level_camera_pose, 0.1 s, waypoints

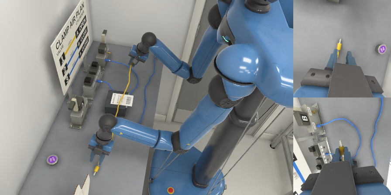R -1 946 1037, -34 91 22, 92 37 -13, 14. L -137 1044 491, -23 93 -28, -95 -16 26, 30. Base. Camera 1109, 6 77 64, 100 -8 0
R500737509466591522592537487014 L466761373477593472405484526030 B500500500

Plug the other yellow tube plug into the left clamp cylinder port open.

R500736509466592521592537486000 L466768370488594469404497527030 B499500500
